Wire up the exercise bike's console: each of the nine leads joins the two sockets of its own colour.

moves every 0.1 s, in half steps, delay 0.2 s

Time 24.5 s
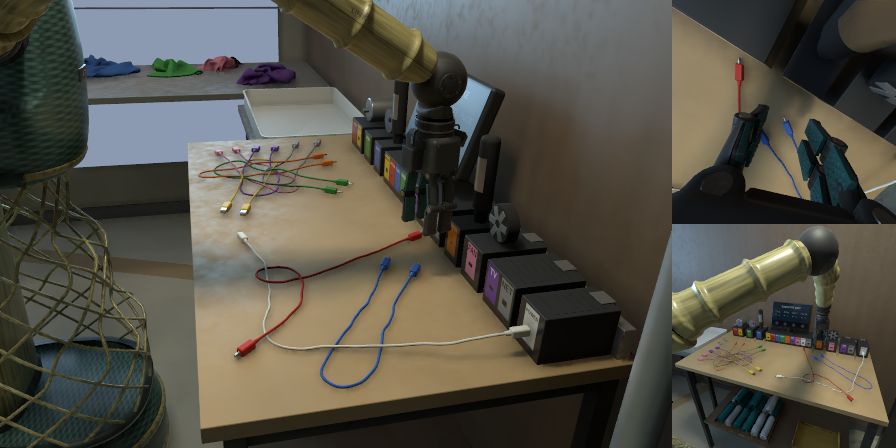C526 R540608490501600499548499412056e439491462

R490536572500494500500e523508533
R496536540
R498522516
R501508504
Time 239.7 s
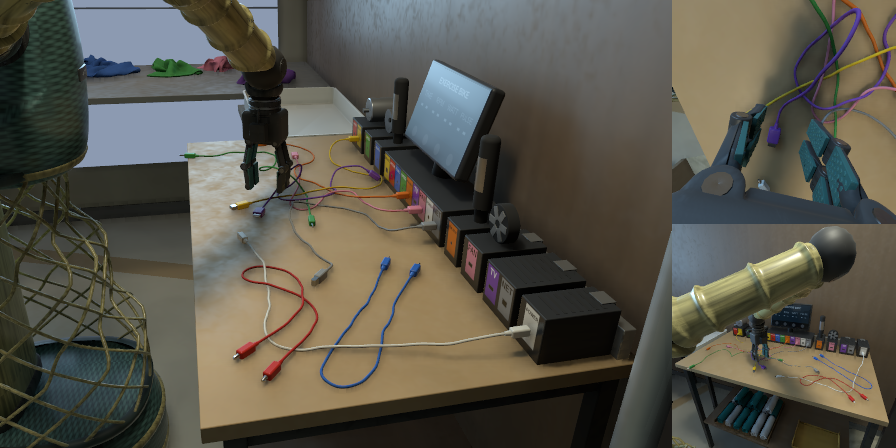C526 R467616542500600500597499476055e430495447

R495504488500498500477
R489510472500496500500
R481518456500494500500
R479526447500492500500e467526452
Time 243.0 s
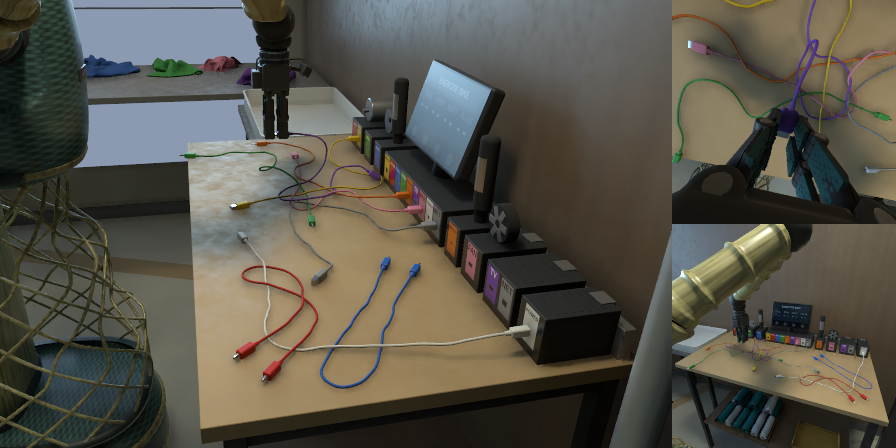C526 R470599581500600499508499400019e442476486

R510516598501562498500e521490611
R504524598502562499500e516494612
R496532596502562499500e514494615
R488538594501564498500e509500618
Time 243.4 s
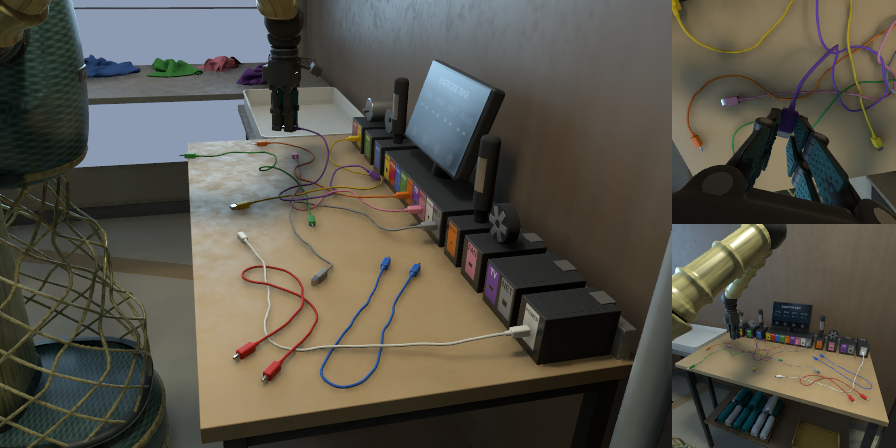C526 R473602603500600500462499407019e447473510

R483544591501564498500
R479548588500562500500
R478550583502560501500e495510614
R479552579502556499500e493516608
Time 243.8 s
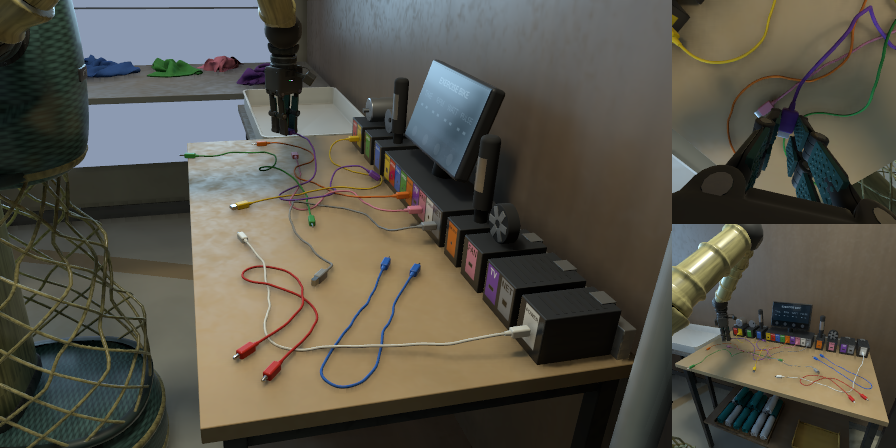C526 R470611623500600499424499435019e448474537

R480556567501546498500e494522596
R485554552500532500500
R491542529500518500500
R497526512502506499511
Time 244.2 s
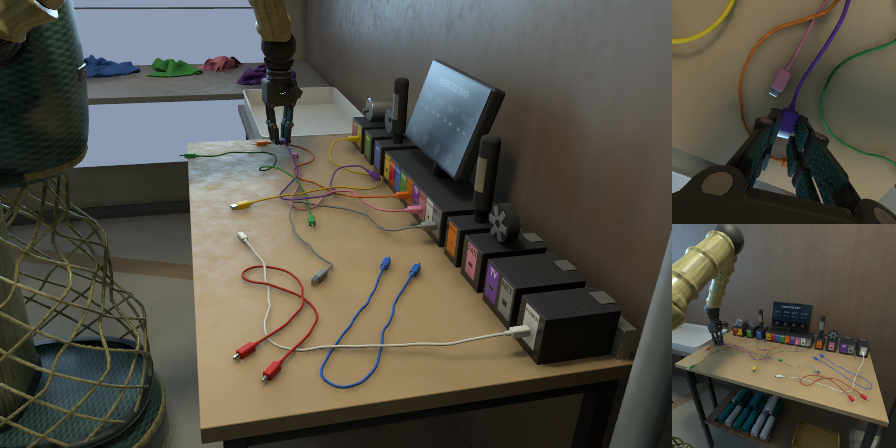C526 R466624638499600499406499466019e447479558

R498512501
R501502498500500500500
R500500500
hold
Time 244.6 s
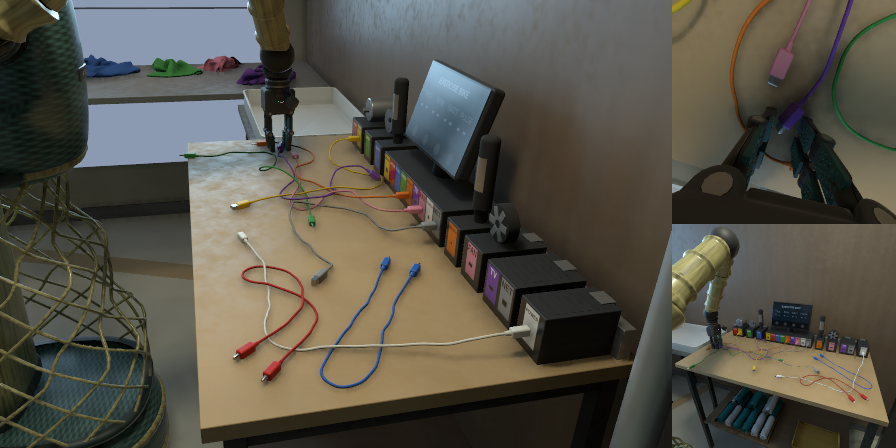C526 R465627639500600500405500467030e447481561

hold
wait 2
R500482500
R501462498e493480480
R503442490e491468465
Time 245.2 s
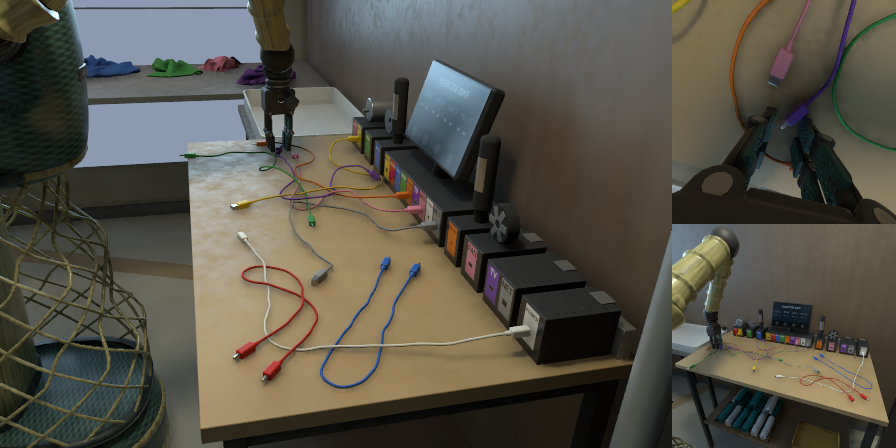C526 R465627639500600500406500467030e447480561

R505436474500502500503e489460454
R515450444e492462436
R521476410500504500504e498472421
R527490387500504500500e501476409
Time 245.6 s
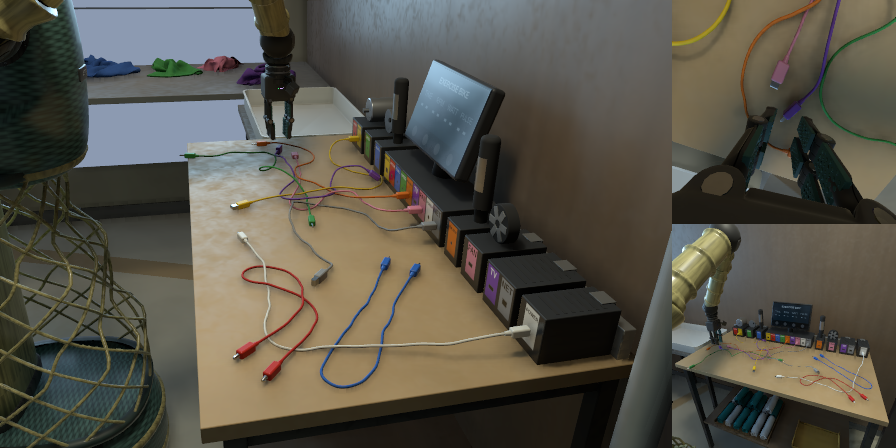C526 R466614635500600500405500468033e444472551

R530492378500506500503e500478405
R528494377500506500500e496482402
R528494377498506501503e494488403
R528494375498506501500e490490402
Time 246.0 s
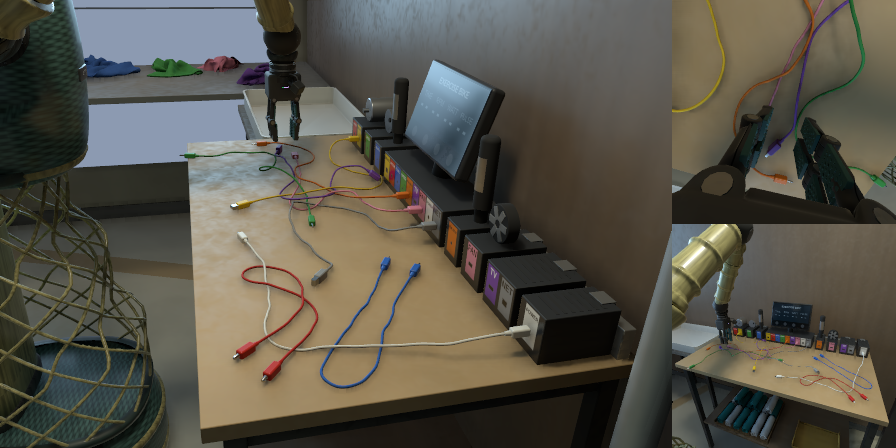C526 R472612607501600501404501472040e444467530

R530494376498504499503e486490401
R528494377498504499500e484494401
R530492378498506499503e480496402
R530494376498506499500e476500403
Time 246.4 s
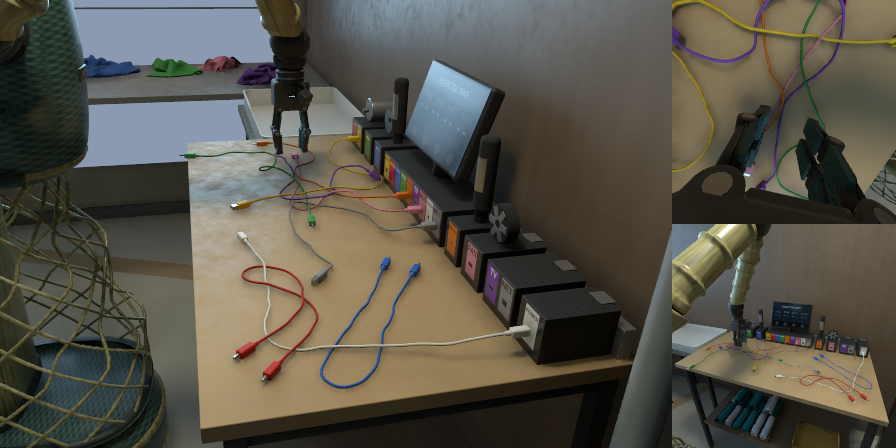C526 R478611584500600501403500475046e441465508

R528494375498506499503e474504402
R528494377500506500500e469506403
R530494378500506500503e468508409
R529502381e470514416
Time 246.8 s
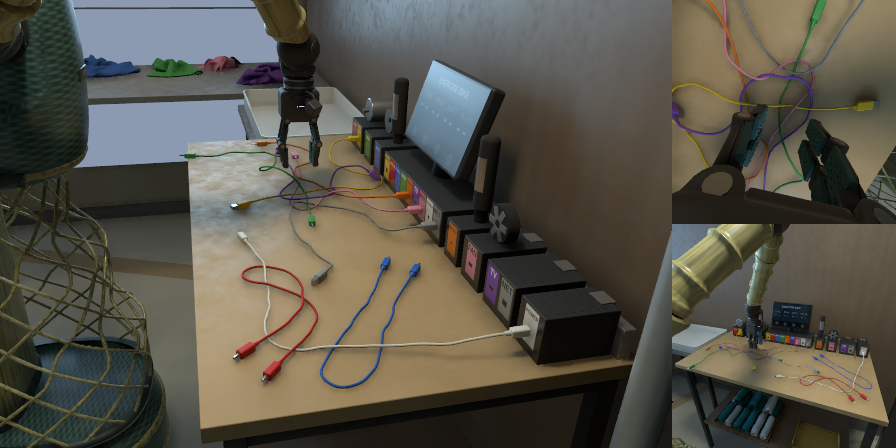C526 R484610557500600501402500479053e435466485

R526510391498504499500e477518428
R519526420e491522454
R513534452498502499500e505522481
R506526479e509514496
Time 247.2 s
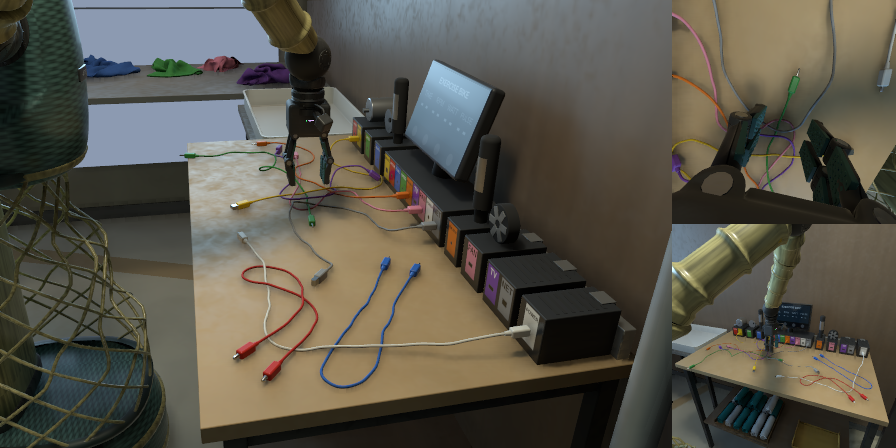C526 R489611532500600501402500483056e430470469

R502512494e505506503
R500502500e503500505
Re501500502
hold
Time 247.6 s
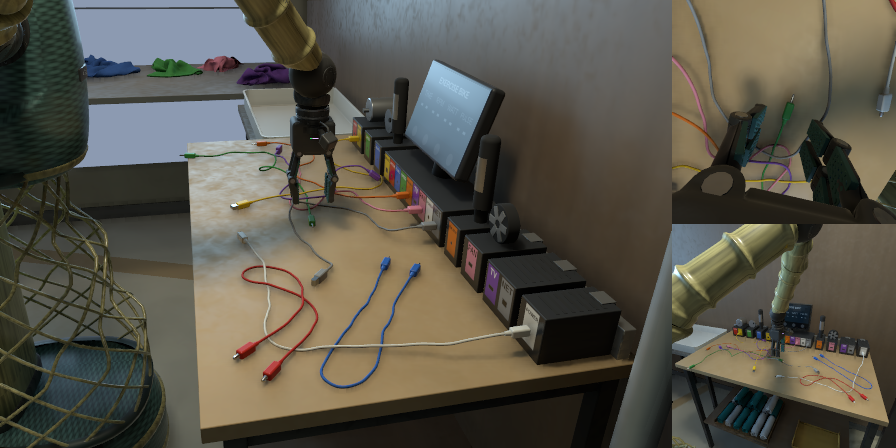C526 R490616528500600501401500483056e431472468

hold
hold
hold
R499498502
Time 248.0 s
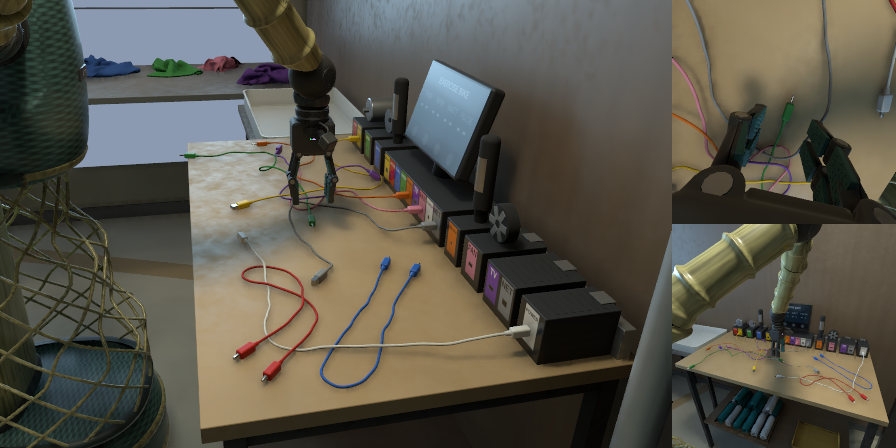C526 R490616528500600500401500483056e431472469

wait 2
R499512502500502500469
R499528502500504500468
R500544500499504502500e523520514
R498550499499504502485e525524515
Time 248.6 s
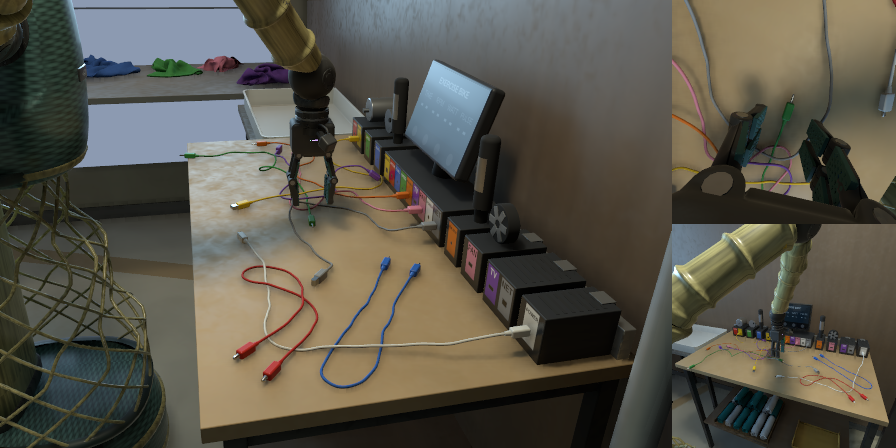C526 R490619528500600500401500484037e433473470

R498542499500504500500e520520511
R498526499e512512509
Re505504503
hold
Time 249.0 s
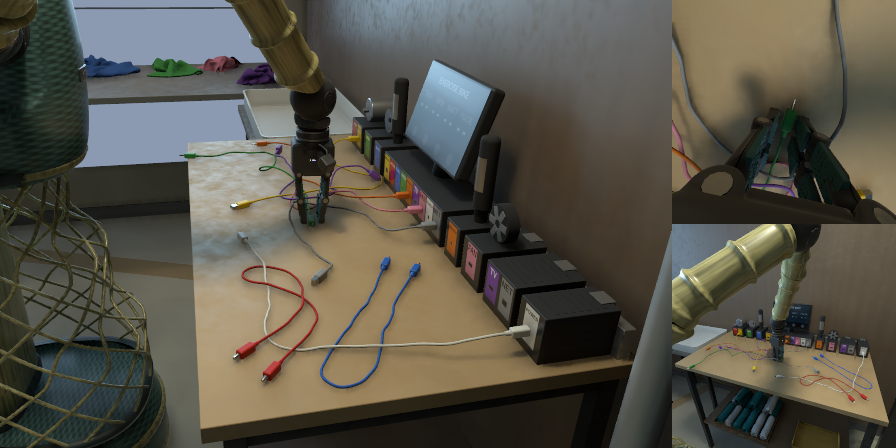C526 R490627528500600500401500487022e437478473

R499502502
R500502500500500500477
hold
hold
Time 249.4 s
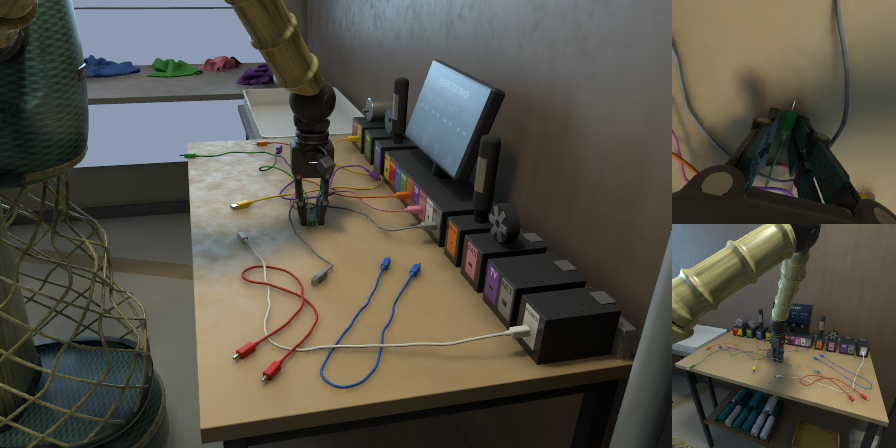C526 R490627528500600500401500487019e438477473

hold
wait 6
R504496486
R509490467e485502471
R518480440e472504447
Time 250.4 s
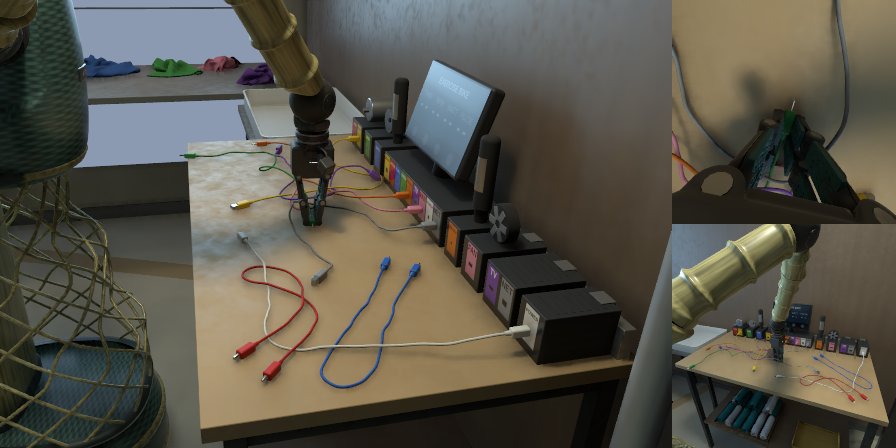C526 R490627527500600500401500487012e437477472

R525474420498498499500e463508435
R530476409498494499500e462514430
R531482405500492500500e464518433
R535484406500490500500e467520438
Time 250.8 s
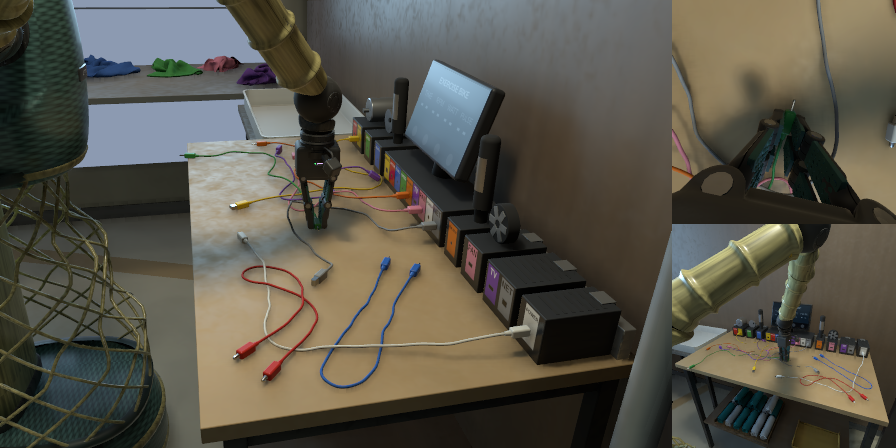C526 R494623513500600500401500486012e430480459

R533488405498490499500e469524444
R533488405498490499500e470526449
R534486408498488499500e471526451
R537482414498480499500e478526459
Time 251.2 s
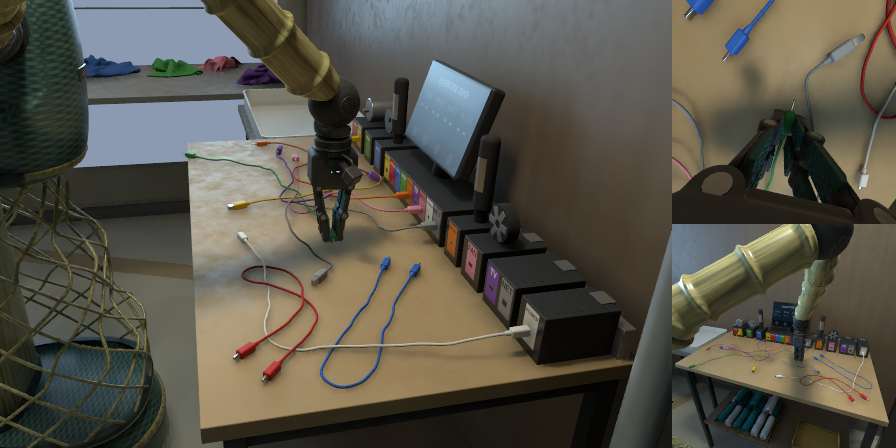C526 R502621493500600500402500478012e423485445

R539476430498468499500e484526467
R541468471500448500500
R541460511500428500500
R539456541498420499500e517508513
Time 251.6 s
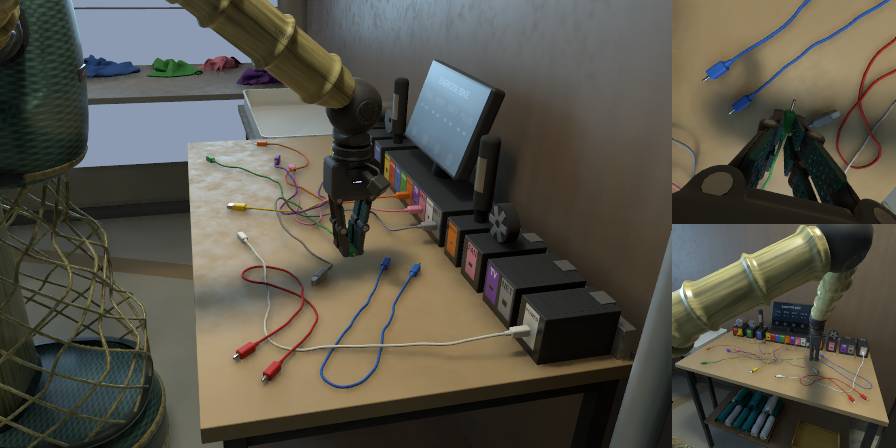C526 R511615476500600501411500454012e419491438

R537454557498416499500e521508516
R531462570500416500500e527504524
R528470584502420501500e531502531
R521484594502434501500e537504539
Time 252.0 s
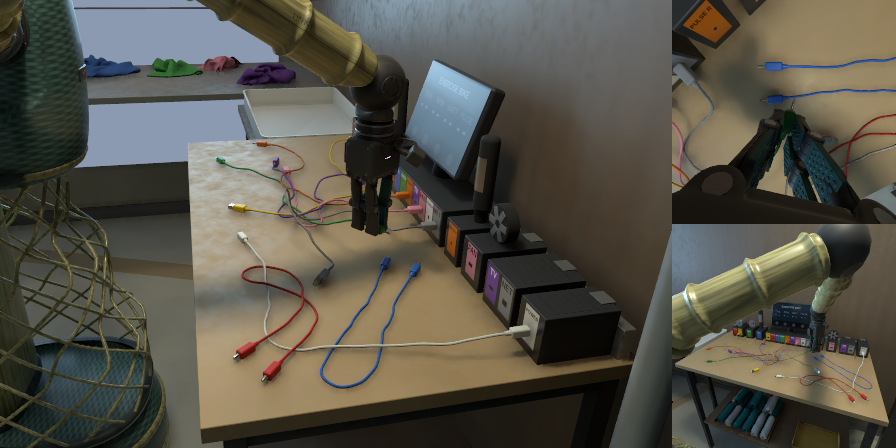C526 R518607485500600499448499415012e424492442

R513496601501446498500e538502543
R506504605501454498500e539500547
R504508604502460501500e541502550
R502512604502464501500e542504554
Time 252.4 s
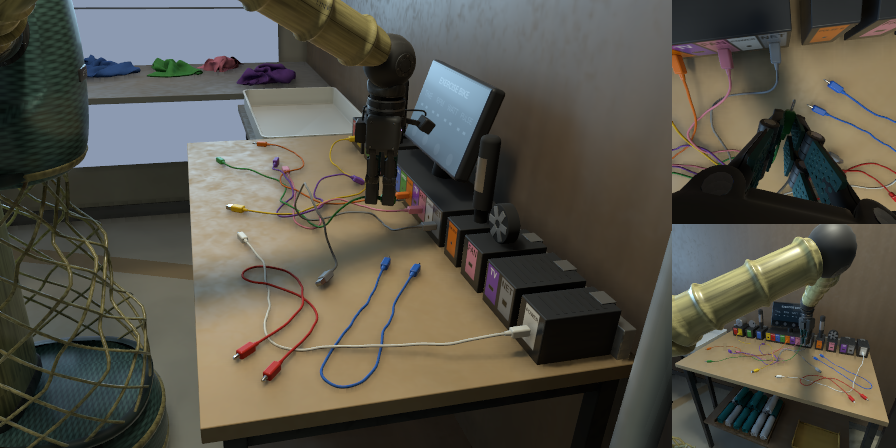C526 R522605505500600499493499400012e432492451

R503512606502468501500e541504558
R502514612500478500500e543506565
R503518615500488500500e545506572
R506530603501494498500e544512571
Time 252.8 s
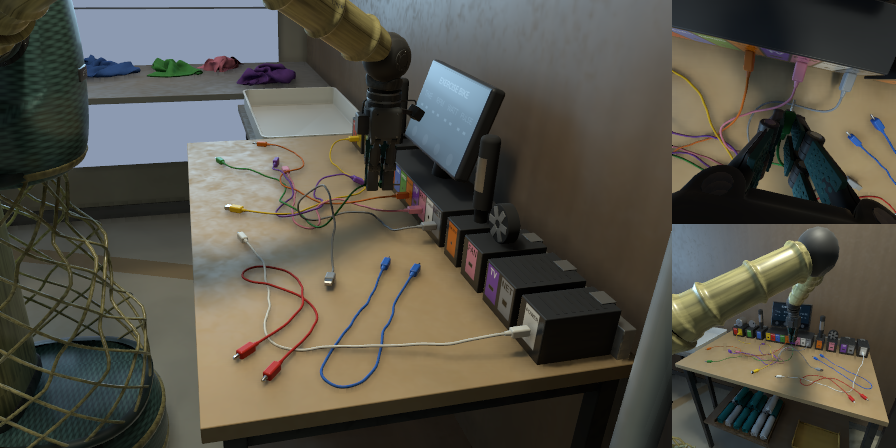C526 R523607527499600500519500402012e442493465

R509540583
R512546549
R514546518502500501500
R510532503
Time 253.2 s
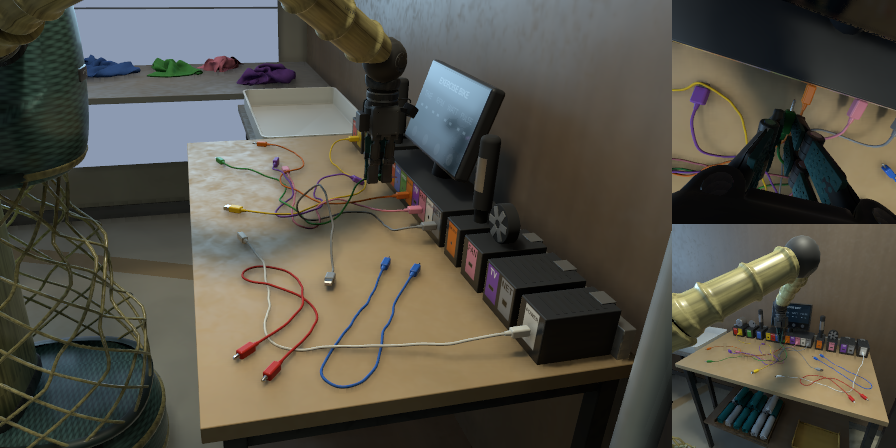C526 R525614548500600499523499403012e450497479

R504514499
R500502500
hold
hold
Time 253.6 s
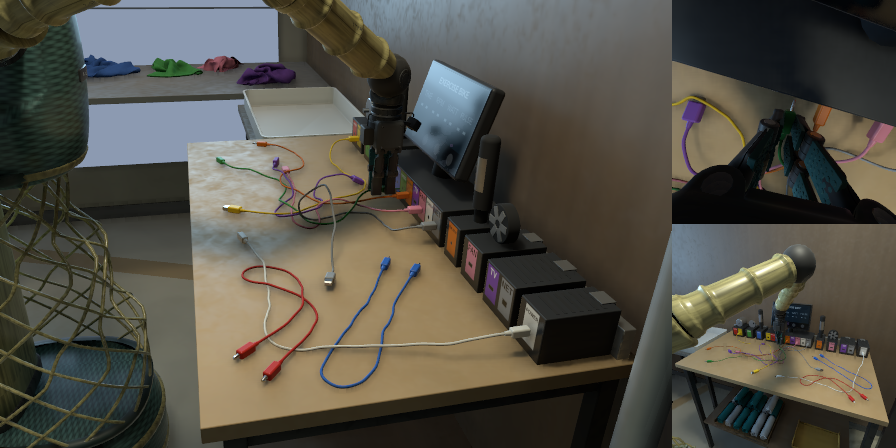C526 R527620549500600500523500403012e452500480

hold
hold
hold
R501498502
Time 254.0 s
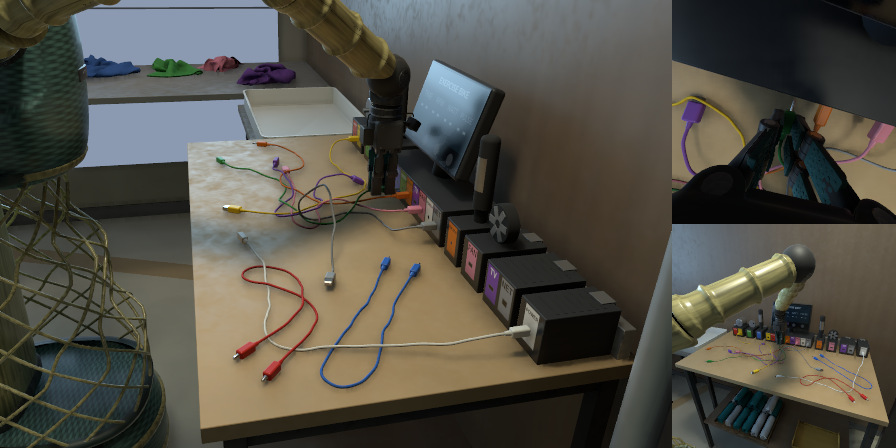C526 R527620549500600500523500403012e452500480

R505498505
R507500504
R507500504
R512500503e504510501
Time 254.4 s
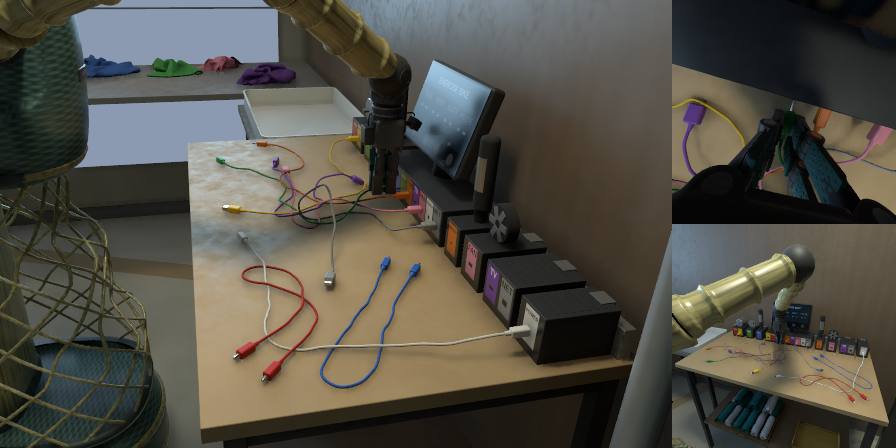C526 R528620549500600500523500403012e453500481

R514498504
hold
R506500502
hold
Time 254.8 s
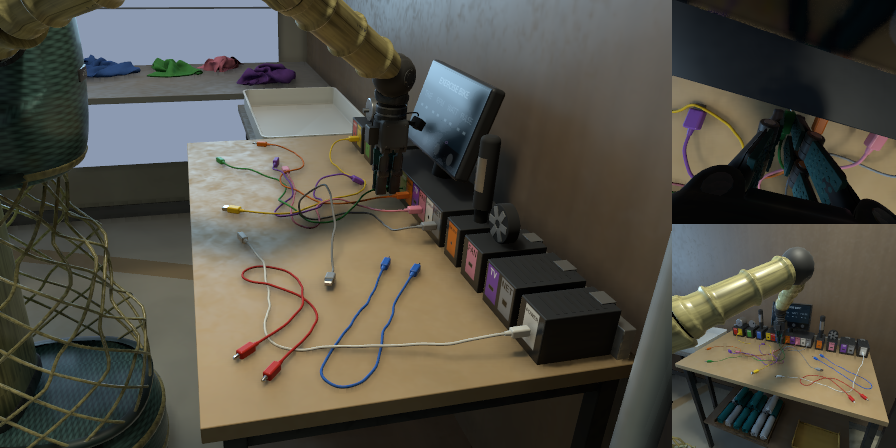C526 R530620550499600500523500403012e453501482

hold
R512500503
R519500505
R523500506501502498500
R525500507
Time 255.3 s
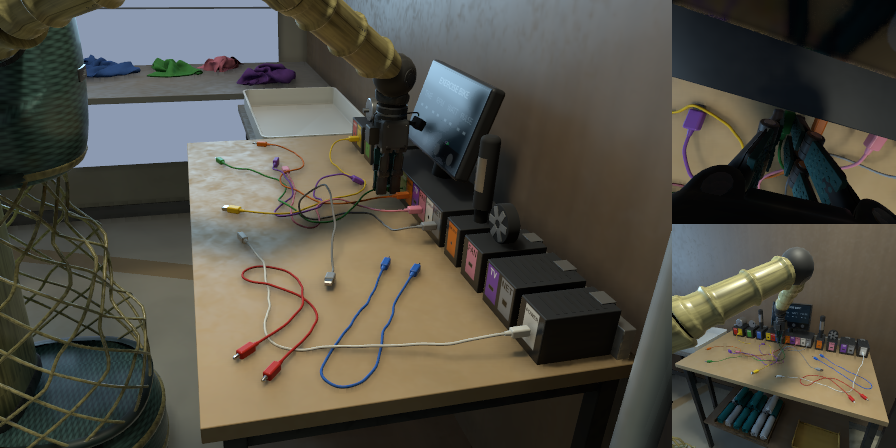C526 R531620550499600500523500403012e454502483

hold
R522500504
R506500500
R499498498
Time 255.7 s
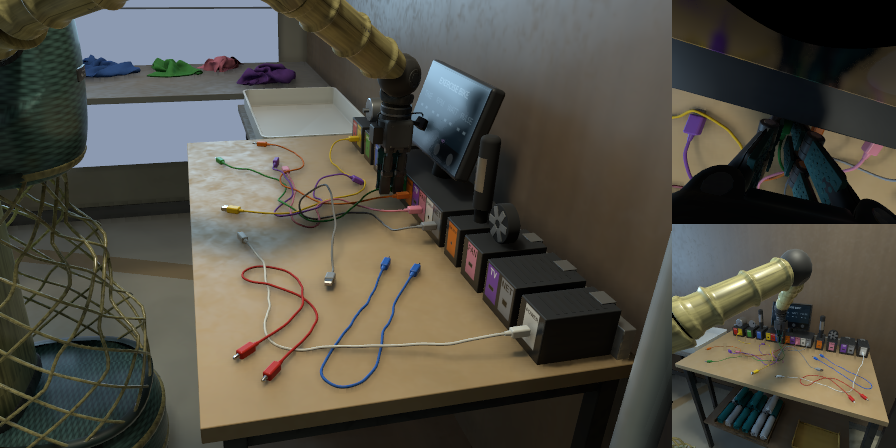C526 R532620550498600500522500403012e454503484

R496498499
hold
hold
R498498501500500500510
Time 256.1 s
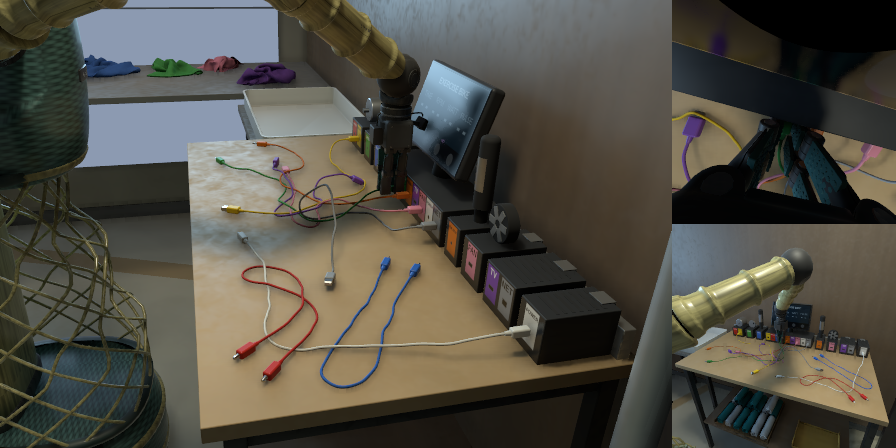C526 R532620550500600500522500403012e454502483

R498498501500500500509
R498498499
hold
R498490499
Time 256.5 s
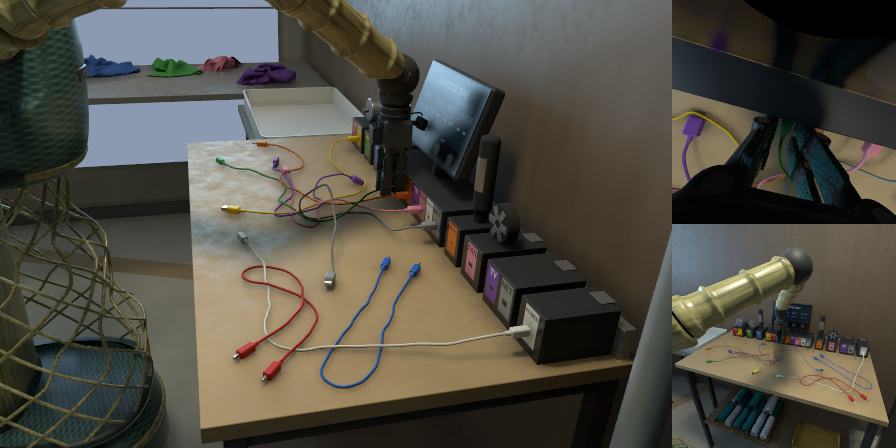C526 R532620550500600500522500403021e454501483

R496474501e494492490
R483456502500494500500
R462444503500484500503
R433450510500470500506
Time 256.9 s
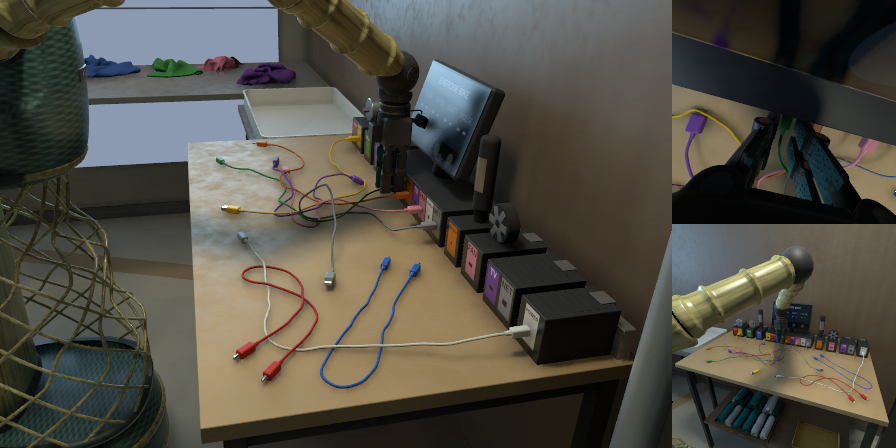C526 R530615550500600500524500403021e452499481

R406466521500454500500e468466463
R392484534500444500504e475476469
R390494550499438502500e485482488
R392500565499438502504e496486507
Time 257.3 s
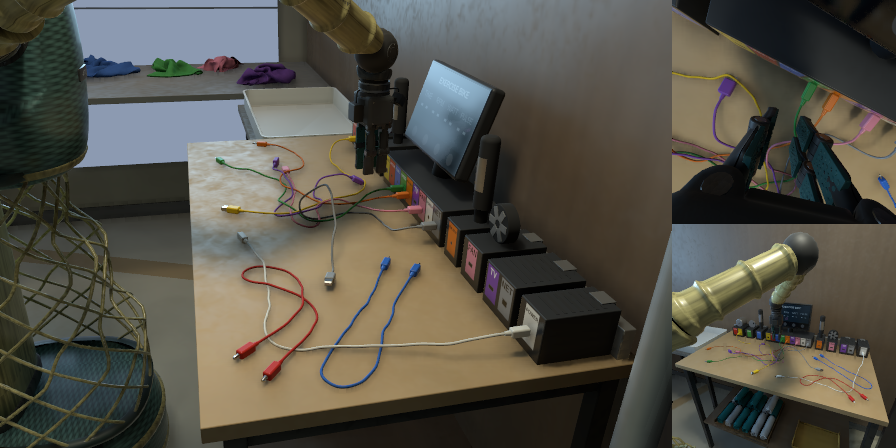C526 R515608553501600500548500412030e446491474

R394502574499438502500e502490515
R396500574499438502504e506490524
R396502574499438502500e510492532
R396502574499438502504e513494536
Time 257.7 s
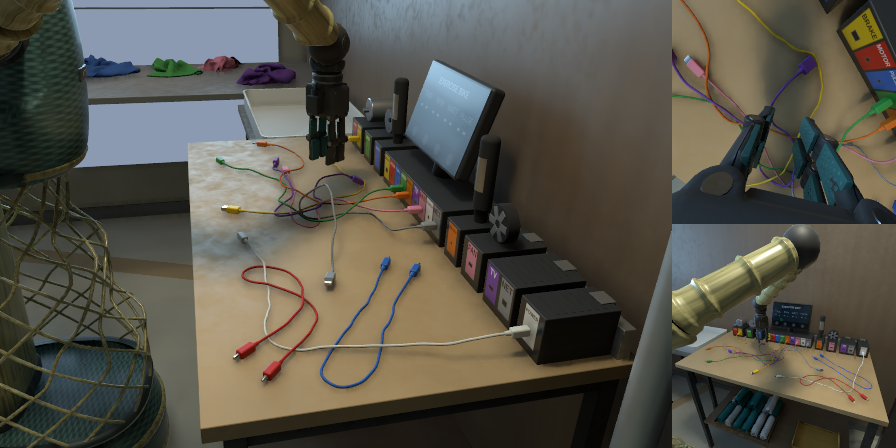C526 R492607567501600500582499443038e445488477

R396502574501438502500e514494541
R396502574502438501504e515494547
R396502574500438500500e518498556
R397502572499440502504
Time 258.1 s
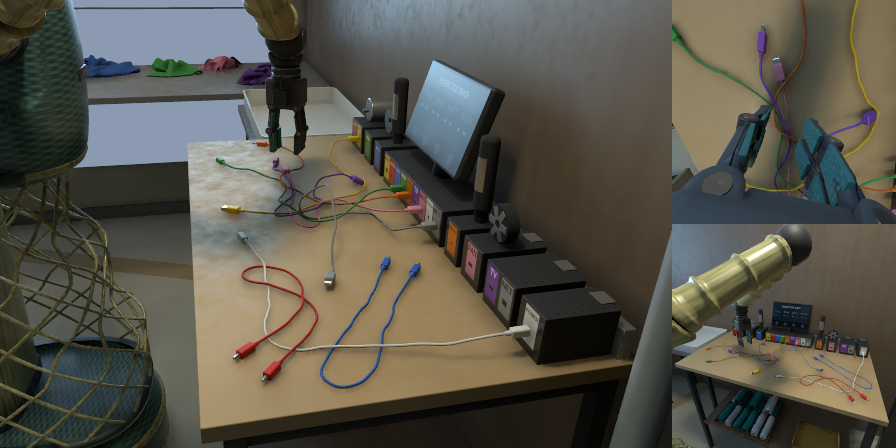C526 R469608583500600500599500486047e448485486

R398502573501440502500
R398506573501440502503e520504573
R403514570501444502500e521510580
R422524554502458501500e518514573
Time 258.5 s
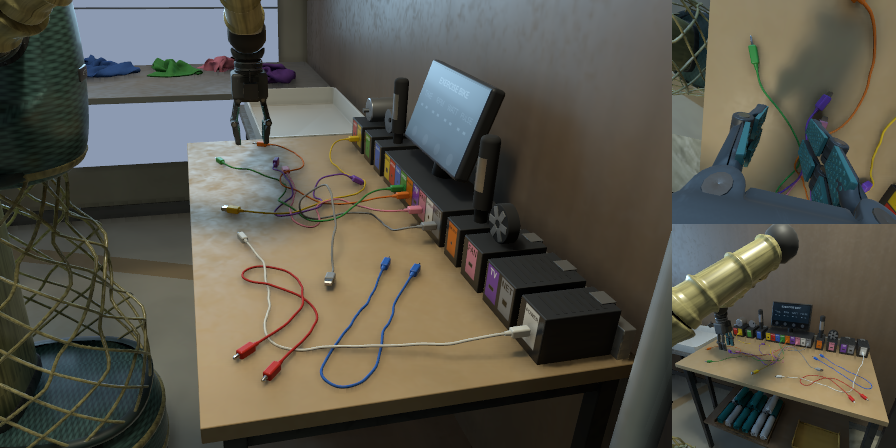C526 R447608598501600500595499532055e452484501

R449534536500476500500e518520556
R475534518e516522535
R490522508501498502500e509514515
R498508501
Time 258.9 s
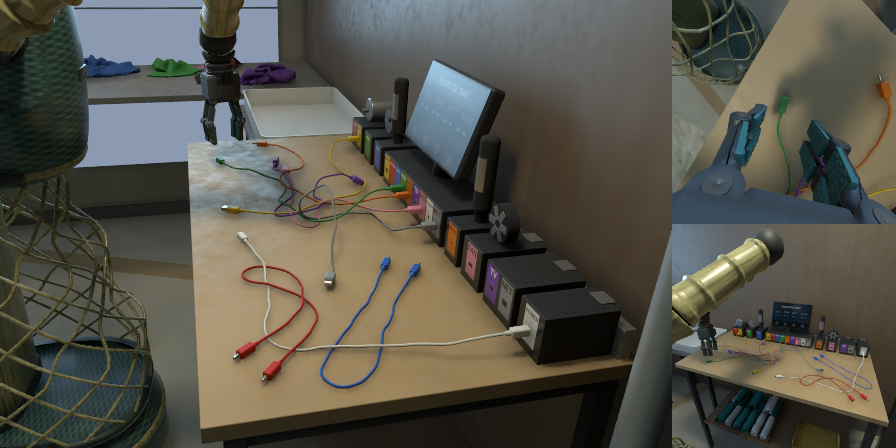C526 R432614609501600499583500556056e456488515

hold
R500500500
hold
hold
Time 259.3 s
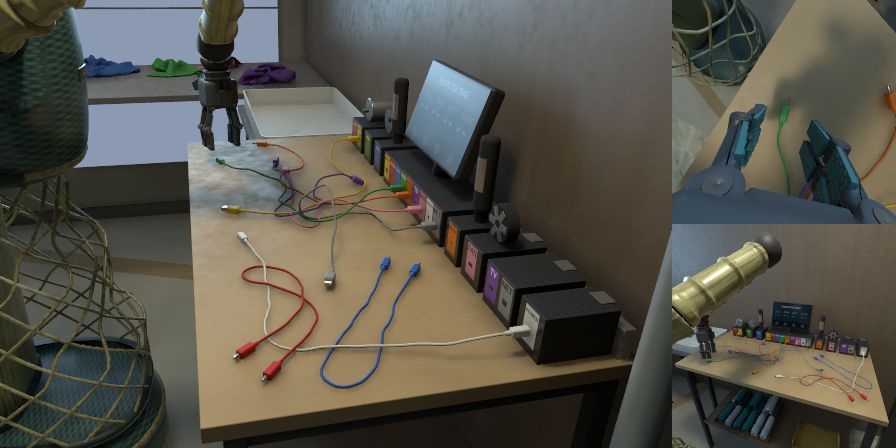C526 R432616609500600500583500556056e456489515

hold
R501512498500498500469
R502528494500498500468
R502544494500498500500
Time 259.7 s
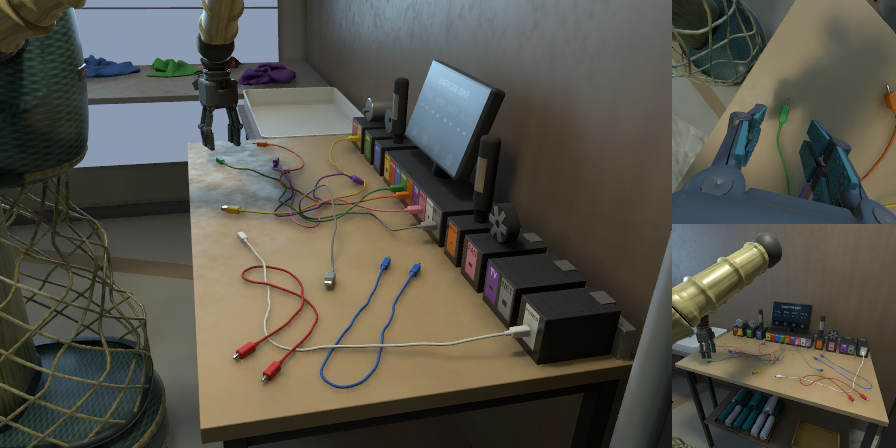C526 R432618609500600500582500557056e456489515

R502550494e513532512
R501540496501498498500e512528509
R501524498
R500508500
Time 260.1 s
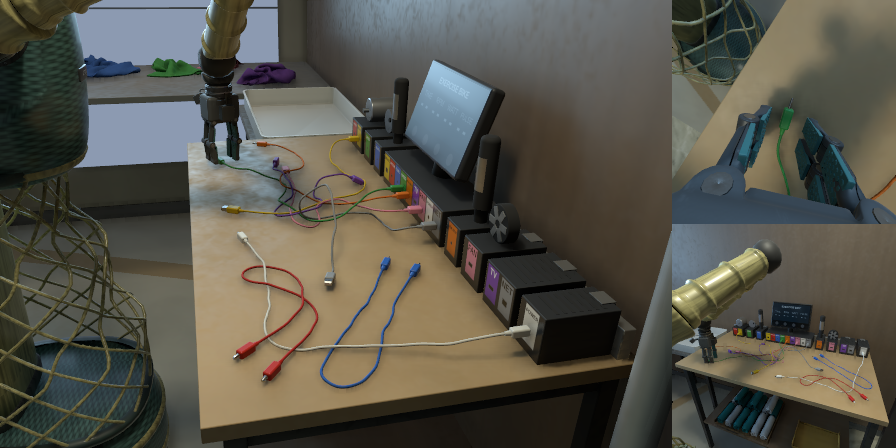C526 R432626608500600500582500558023e459495517

hold
R499500502500500500476
hold
R500500500
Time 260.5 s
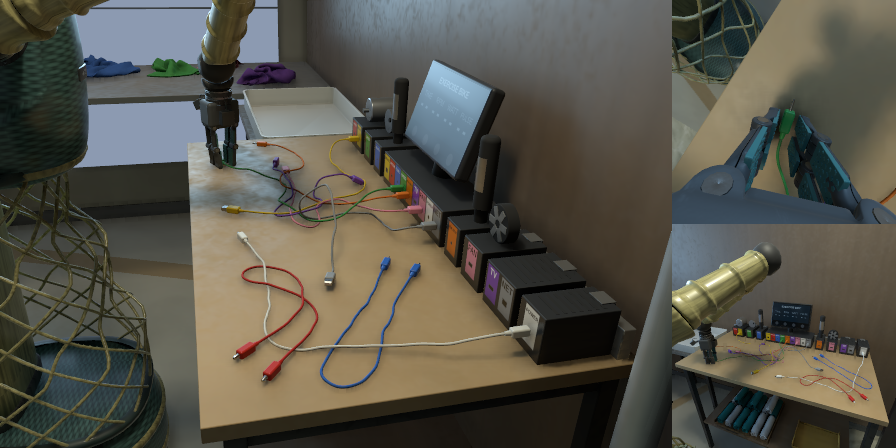C526 R432628608500600500582500558012e459495518

hold
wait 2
R488498513
R478496529
R471486546500504500500e498494547
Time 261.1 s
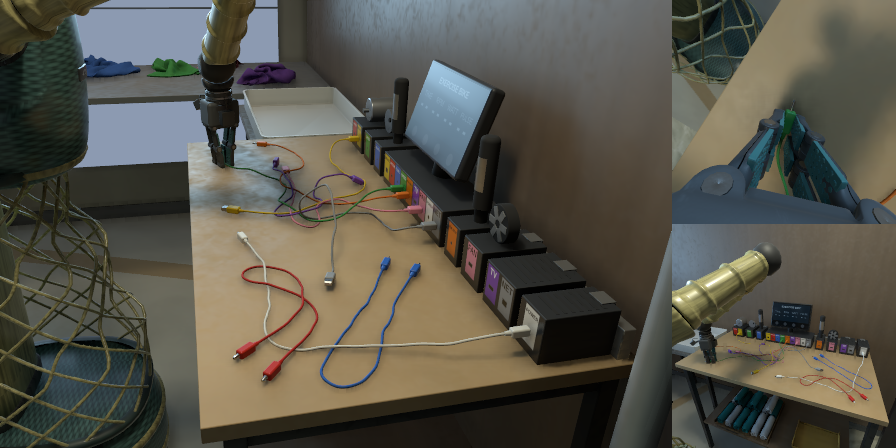C526 R432628608500600500582500558012e459495519

R474472553500508500500e497492543
R502448540500514500500e490478514
R533426525500522500500e484464481
R554416516499530502500e482460464
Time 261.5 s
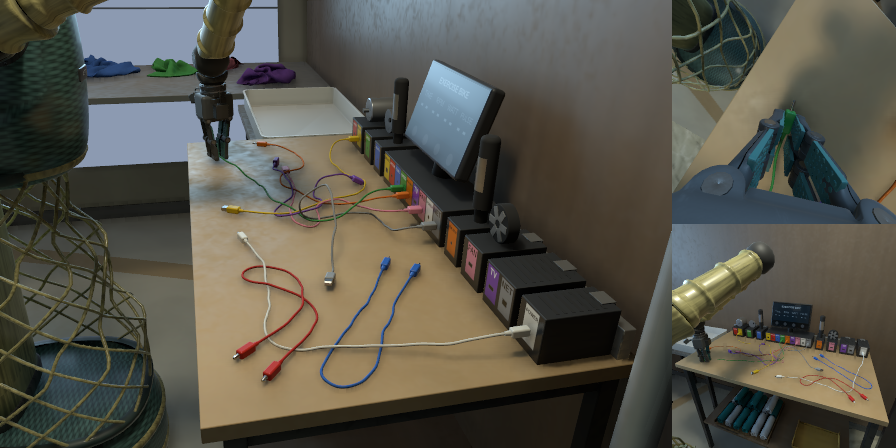C526 R427623617500600500584500554012e458492527

R563418512499534502500e482462466
R573428515500542500500e485468471
R583442515500550500500e486476482
R591460515500558500500e491484494
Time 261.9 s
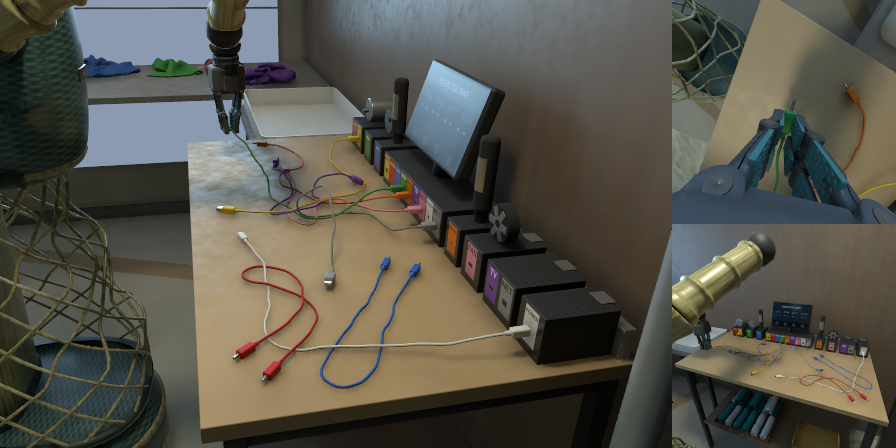C526 R439606621500600500594500533012e454484520

R600474513501564498500e495490503
R604482514501566498500e497494510
R604484514501568498500e500498516
R602484514499568498500e500498523
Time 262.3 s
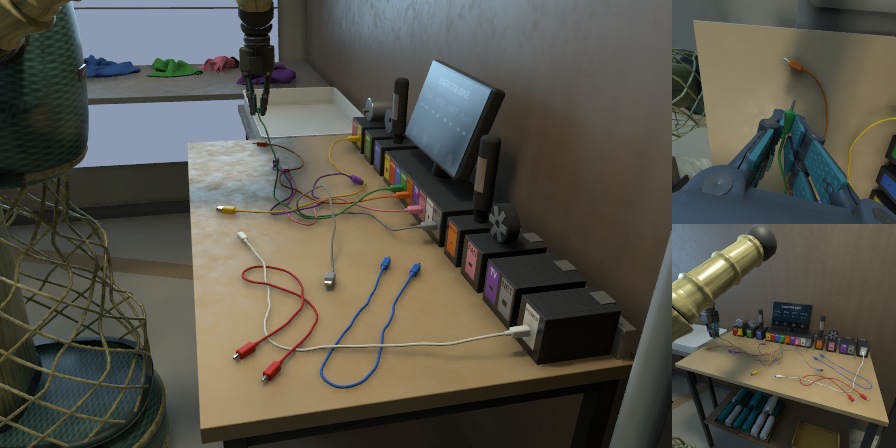C526 R460598624500600500599500489012e453482520

R602488512498570499500e501500527
R604500504500572500500e503506528
R607514495501574498500e507512522
R600540474501574498500e511522513
